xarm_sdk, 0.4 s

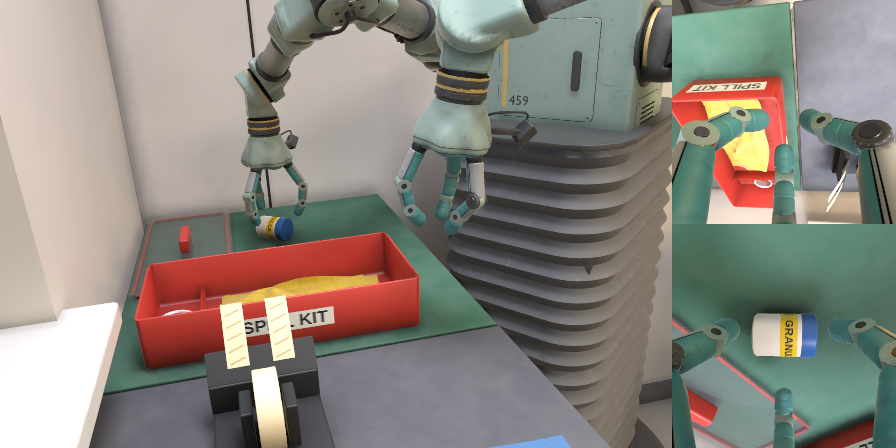R 367 -416 61, 2 -1 -100, 28 96 0, 83, tips 0 -50 147, 43 25 147, -43 24 147. L 467 26 170, 7 -15 -99, 20 97 -14, 30, tips 0 23 147, 20 -11 146, -20 -11 146. Base. Camera 1053 404 435, -68 -64 -36, -67 74 -7
right.set_servo_cartesian([366.8, -416.2, 61.4, -179.9, 1.1, 163.5])
right.set_gripper_position(498)
right.move_thumb(0.0, -49.5, 146.7)
right.move_index(42.9, 25.1, 146.8)
right.move_middle(-43.1, 24.5, 146.5)
left.set_servo_cartesian([467.0, 26.4, 170.3, -172.0, 5.5, 169.1])
left.set_gripper_position(180)
left.move_thumb(0.0, 23.3, 146.6)
left.move_index(19.9, -11.4, 146.5)
left.move_middle(-19.9, -11.4, 146.3)
base.move(0.0, 0.0, 0.0)

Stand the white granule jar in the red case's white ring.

right.set_servo_cartesian([366.5, -411.8, 62.9, -177.2, 4.3, 146.8])
right.move_thumb(0.0, -49.8, 147.0)
right.move_index(43.2, 25.4, 146.9)
right.move_middle(-43.4, 24.7, 146.6)
left.set_servo_cartesian([466.9, 26.3, 170.5, -172.0, 5.5, 169.1])
left.set_gripper_position(183)
left.move_thumb(0.0, 23.8, 146.7)
left.move_index(20.3, -12.1, 146.7)
left.move_middle(-20.5, -11.8, 146.5)
base.move(0.1, 0.1, 0.0)
